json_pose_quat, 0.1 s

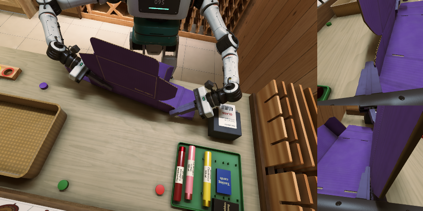R 528 -219 900, 31 81 -50, 93 -37 -3, 3. L 659 69 896, 10 -81 -57, -99 -5 -10, 0. Base. Camera 976 -53 1555, -47 8 -88, 1 100 8
{"right": {"position": [0.528, -0.219, 0.900], "rotation": [0.291, -0.721, -0.480, -0.407], "gripper": 0.003}, "left": {"position": [0.659, 0.069, 0.896], "rotation": [0.285, 0.626, -0.628, 0.364], "gripper": 0.000}, "base": [0.000, 0.000, 0.000]}

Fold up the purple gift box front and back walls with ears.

{"right": {"position": [0.528, -0.219, 0.897], "rotation": [0.290, -0.720, -0.480, -0.408], "gripper": 0.000}, "left": {"position": [0.628, 0.077, 0.896], "rotation": [0.285, 0.627, -0.626, 0.366]}}
